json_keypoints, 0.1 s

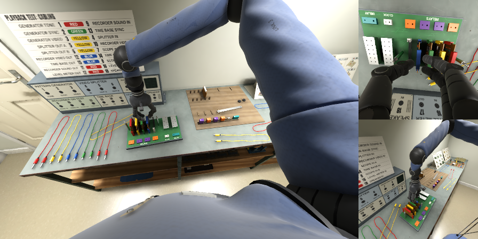R 626 137 139, 0 1 -100, -9 100 1, 18, tips 0 -21 176, 15 20 178, -15 20 178. Base. Head -7 52. Camera 132 -11 711, 61 -7 -79, -12 -99 0
{"arm": {"points": [626.2, 135.9, 259.2, 627.6, 118.4, 138.9, 624.3, 156.4, 139.4], "thumb": [0.0, -21.1, 176.3], "index": [15.2, 19.6, 178.2], "middle": [-15.2, 19.6, 177.9]}, "base": [0.0, 0.0, 0.000], "head": [-0.122, 0.903]}

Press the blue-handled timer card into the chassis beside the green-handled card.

{"arm": {"points": [626.3, 141.6, 259.2, 627.1, 127.4, 139.1, 624.4, 157.2, 139.3], "thumb": [0.0, -17.9, 176.2], "index": [15.2, 15.4, 178.1], "middle": [-15.2, 14.6, 177.9]}, "base": [0.1, 0.1, 0.000]}
